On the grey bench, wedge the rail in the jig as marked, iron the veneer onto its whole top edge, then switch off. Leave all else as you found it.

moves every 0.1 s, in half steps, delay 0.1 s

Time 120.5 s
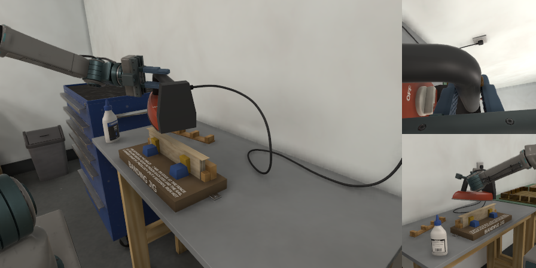C520 R481520419596509473503402479029e373488366

R530476445523524506500
R529482447524524504500
R529486447526524504500
R529490447526524504500
R532494446526524502500
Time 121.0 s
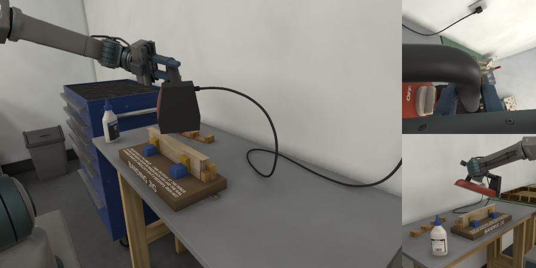C520 R490516406587523456502409458029e381484366

R532498444527524500500
R532502446527522498500
R532502444529522499500
R532504446529520499500
R532508444530520497500
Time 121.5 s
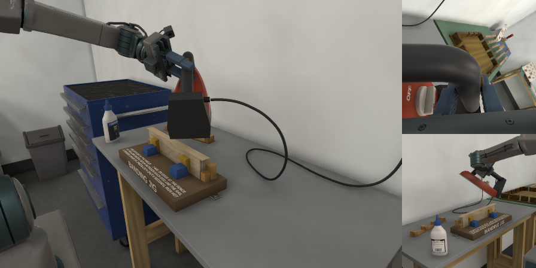C520 R500516392576536445492423437029e389481365

R533510442530520495500
R534512444530520495500
R536514445531520493500
R537516443531518491500
R537518443531516491500
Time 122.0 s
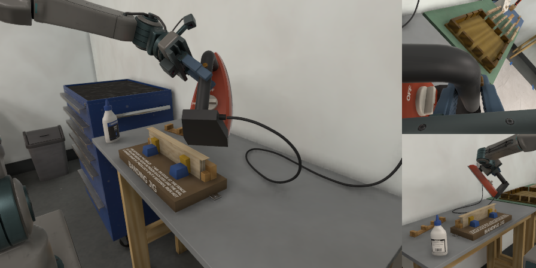C520 R510520378567548443475442422029e396478364

R537522441531516491500
R539526442531516489500
R539528442532514487500
R541534442534512486500
R541542440534512486500
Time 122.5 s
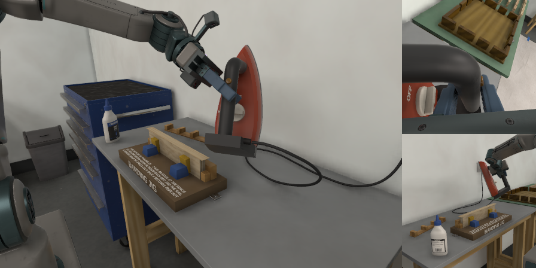C520 R522528362563557448460467415029e403476361

R543552441535512484500
R546560439535510484500
R546568437533508481500
R544572439533508481500
R537572449529506482500
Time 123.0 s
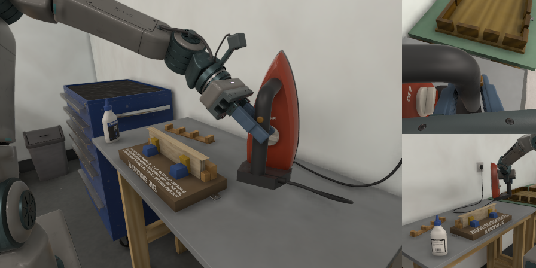C520 R536544346567562459448499415029e414476363

R531568458524504485500
R518560476517502490500
R505548489
R498528500507500498500
R496508501
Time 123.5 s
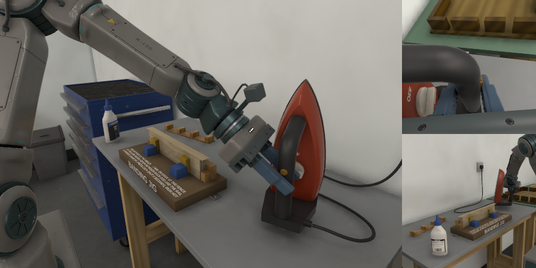C520 R542561338570562465446514417029e424480370

hold
hold
hold
hold
R498508501506500493500
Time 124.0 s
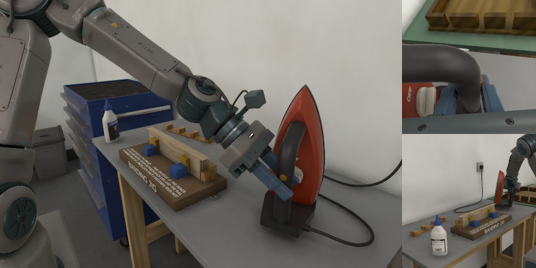C520 R542561339569563465446514417029e424480370

R499520504508500492500
R499526504508502492500
R498520501
R498516500505500495500
R496514499
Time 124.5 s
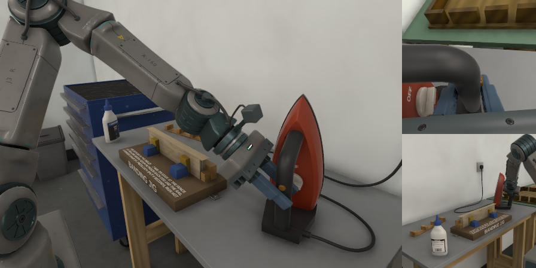C520 R542567339571561466446518418029e427484377

hold
R496502501
hold
hold
R496498499500500498500
hold
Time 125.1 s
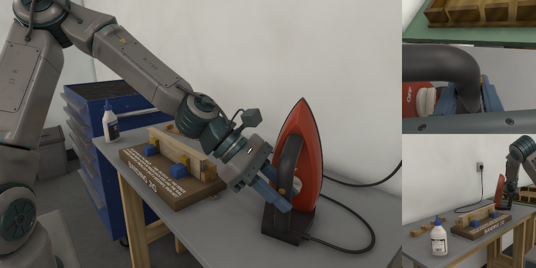C520 R542568339572561466446518418029e427485378

hold
hold
R496498499
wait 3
R498500500500500500521
hold
hold
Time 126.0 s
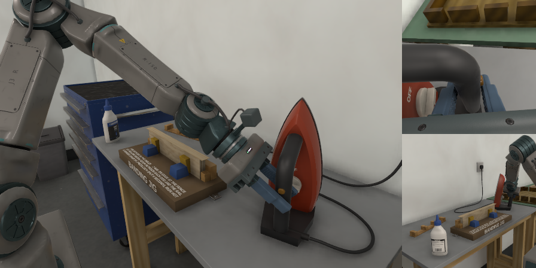C520 R542568339571561466445518418050e427485378

hold
R494498501
R482488506505500497500
R468476513
R452460521
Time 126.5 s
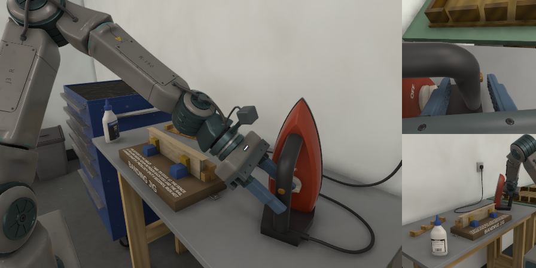C520 R539565341572561468446521419050e422483376

R444452526
R450458521502502499500
R468474515507504496500
R486490509514510495500
R495498505520514493500
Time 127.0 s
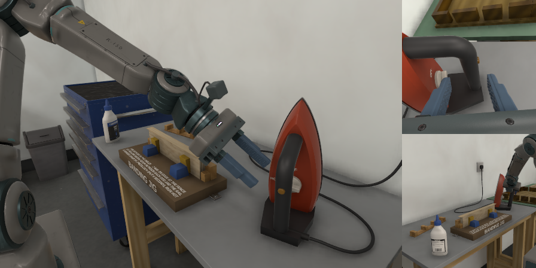C520 R529557346573561468444526422050e408480370

R499502504527516492500
R499504506529516491500
R501504506530518489500
R501504506530518489500
R499504506531518491500
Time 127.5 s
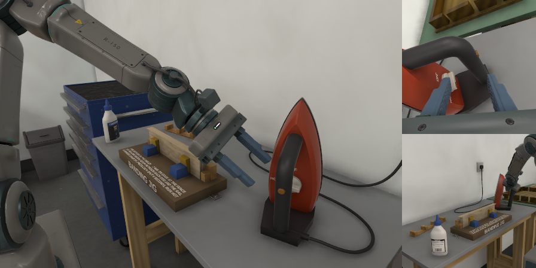C520 R530557348573562473436550441050e408479370

R499504504531518491500
R499502506530518489500
R500502508530516489500
R499502506529516491500
R501502504531518491500
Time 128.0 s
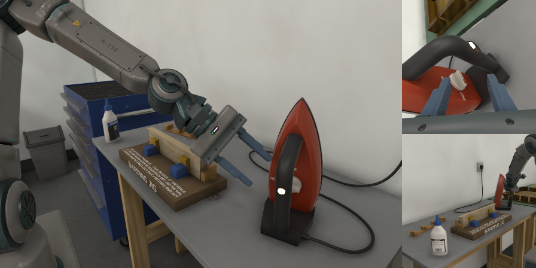C520 R530558350575563479434568468050e408479368

R501504506531518489500
R499504506530518489500
R499502504529518491500
R499502506529518491500
R499502504530518489500
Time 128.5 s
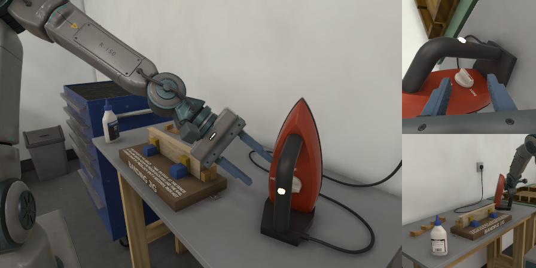C520 R531559352577561483438578500050e408479368

R499502506530518489500
R501502506531516489500
R501502504531516491503
R501502504529516491500
R503504505525516492500
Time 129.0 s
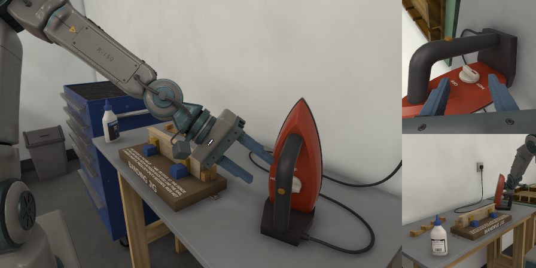C520 R532559354580558487448579532053e409478368

R512510503520512493500
R523518497514508495500
R531524493509504498500
R530522495
R517512496
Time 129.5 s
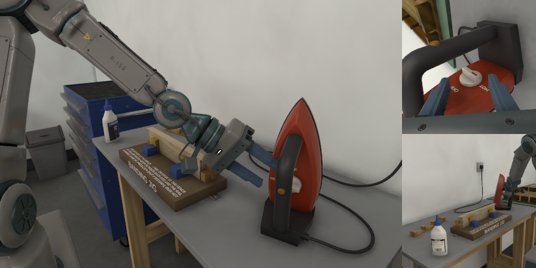C520 R538564354581557488453576544053e419479368

hold
hold
hold
R509510496
R524522494498500500500
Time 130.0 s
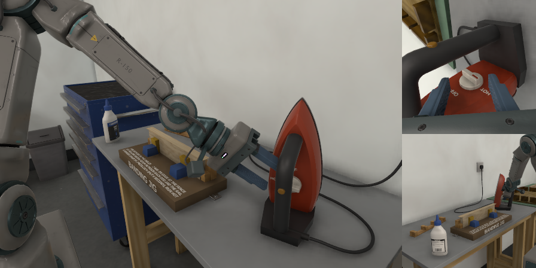C520 R540565353581557488453576544053e421479368

R533528492498500501500
R535528492
R531526491
R529524493498500500500
R514514495
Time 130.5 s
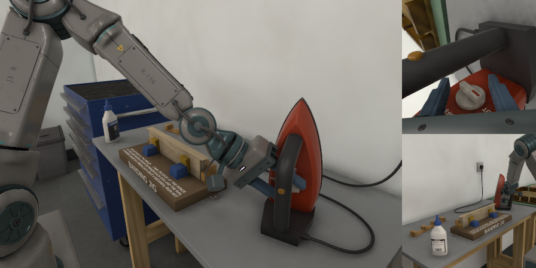C520 R549573352581557487453577543053e434482370

R502504499
hold
R498500500500500500460
R498500500500500500460
R498500500500500500465
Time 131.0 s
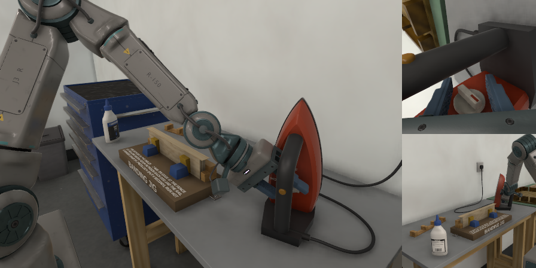C520 R550573351581557487453577543017e435482371

hold
R498502500500500500540
hold
hold
R499500498
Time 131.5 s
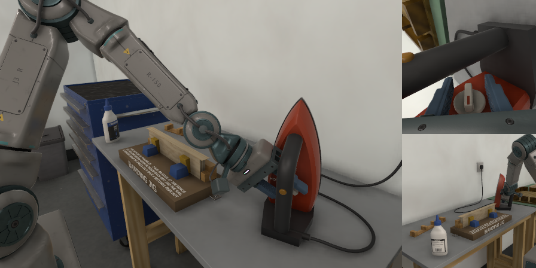C520 R550573352581557487452577543051e435483371

R499498498
R495494503496500493500
R492490508491502486500e487530554
R491490512487504478500e481550580
R492490506486506474500e480570600
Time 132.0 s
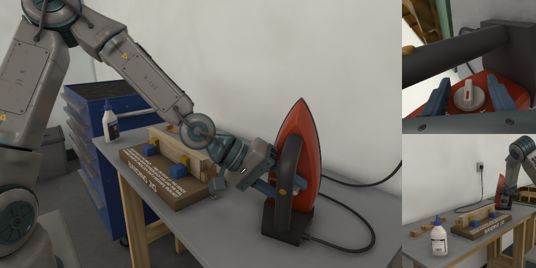C520 R549571353586549483460583539051e431487379

R495492505482506471500e482588609
R498496501482506471500e489596602
R499498498485506476500
R499498498490504481500
hold
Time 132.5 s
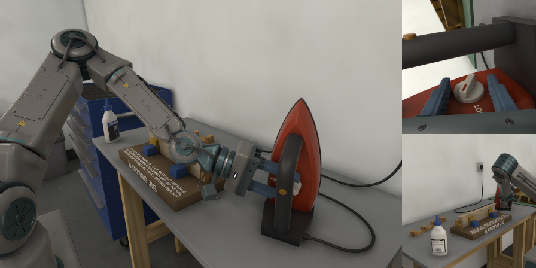C520 R548570354593525474483594528051e427507401

hold
hold
R498502500500500500488
hold
hold
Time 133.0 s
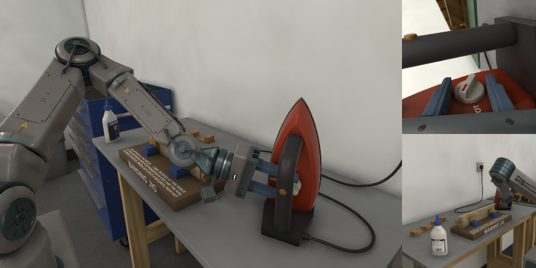C520 R548570354593524473484595528041e427508402

hold
R499502498501500502500
R499502498504498509500
R499502498509496514500
R498504500513496522500
R498504500515496524500
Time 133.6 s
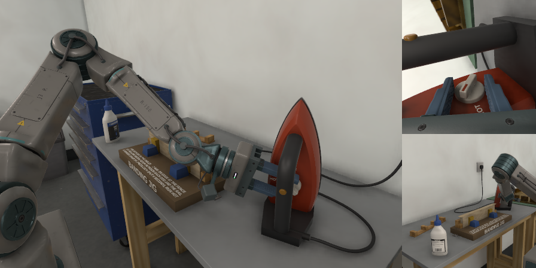C520 R548570354592532476476592532042e428498393

R498504500516494527500
R498504500517494525500
R498504500515496524500
R498504500513496522500
R498502500510498517500
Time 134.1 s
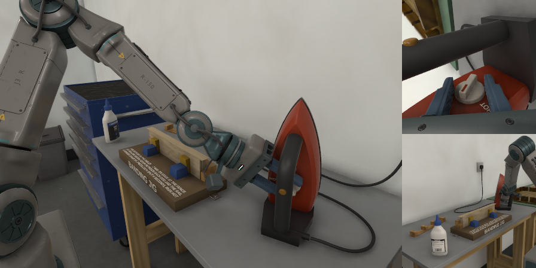C520 R548571354582556486454579541042e432482371

R499500498506498510500
R499500498503500503500
hold
hold
hold
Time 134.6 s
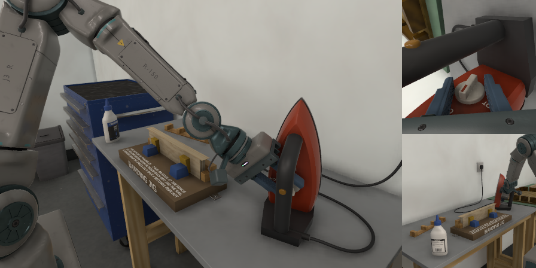C520 R548571354578561490448574544042e433479366

R498500500500500500500
R498500500500500500510
hold
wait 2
R496500499499500498500
R496500499496500493500
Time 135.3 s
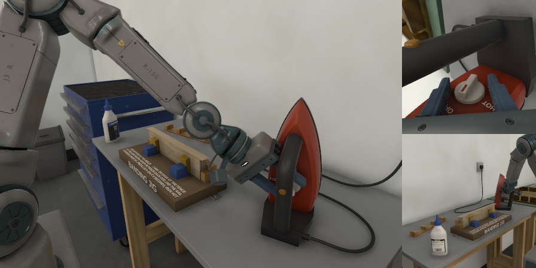C520 R548571354578561490448574544052e432480367

R498500500493500486500
R499498498490500481500
R498498500487500476500
R497498497487502476500
R498498500487504476500
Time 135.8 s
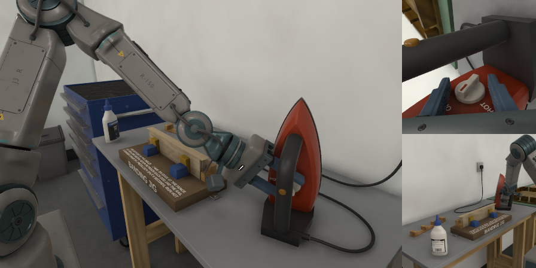C520 R548570354587547485461584537052e430488381

R499498498487506476500
R498500500489504479500
R499500498492504484500
R499500496494502490500
R498500500
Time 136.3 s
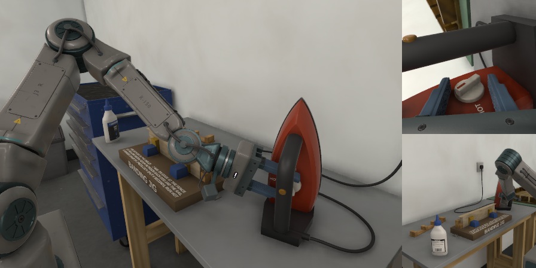C520 R548570354593529478478593530052e428501396

hold
hold
R498500500500500498488
hold
R499500498500500500500
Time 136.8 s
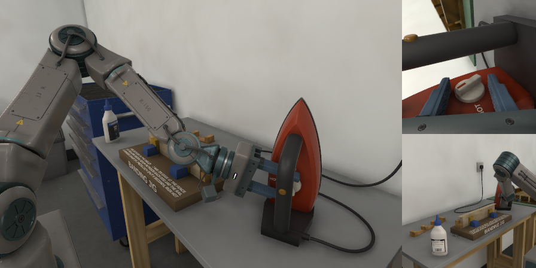C520 R548570354593528478479593529041e428502397

hold
R499500498501500502500
R499502498504500507497
R498502500507498514500
R498502500512496519500
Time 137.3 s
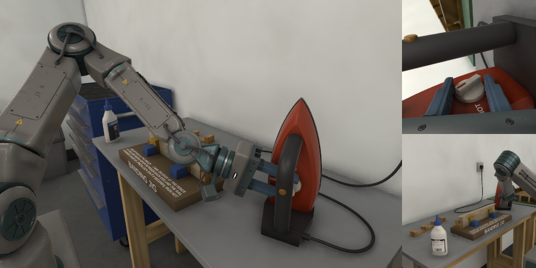C520 R548570354592532479475592531042e428497392

R498504500513494522500
R498504500513494522500
R498504500513496524500
R498504500513496524500
R498504500512496519500
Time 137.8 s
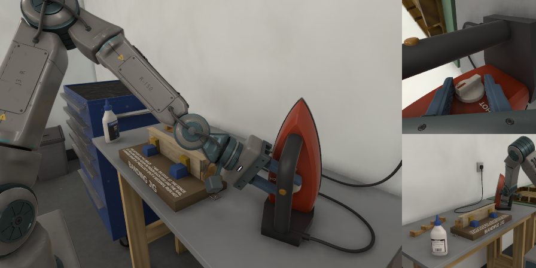C520 R548570354584553488455580539042e431482371

R498502500509498514500
R498502500506498510500
hold
R499502498500500500507
hold
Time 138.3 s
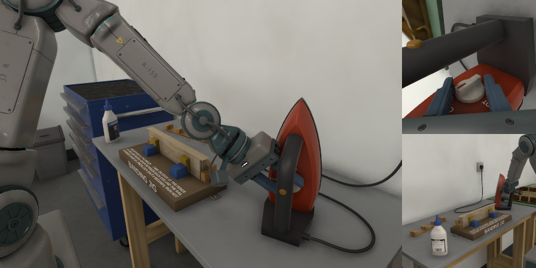C520 R548571354579561493447573542042e433478363

hold
hold
hold
R498502500500500500510
hold
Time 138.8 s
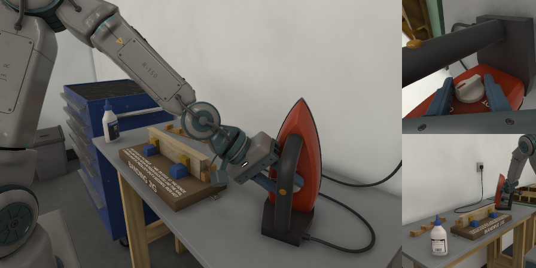C520 R548571354579561493447574542052e433478364

hold
hold
R488492499
R473480502
R456466504
R441456506
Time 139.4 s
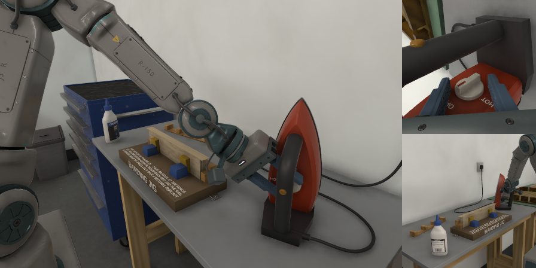C520 R545568354579561493447574542052e426477363

R435448507500502500500
R439436506
R445428505500500500504
R452416503
R460406503e429508495
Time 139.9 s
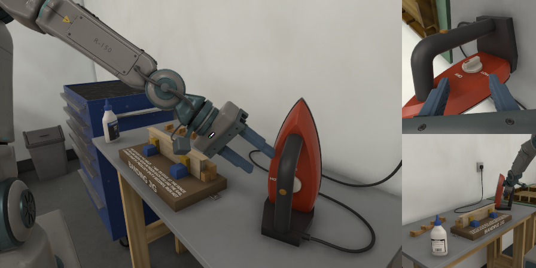C520 R530552356578562493447573543056e402475358

R464400504e438512501
R464400504498502500504e446512501
R465404500e457512500
R469410499e467510500
R475428500e481508502
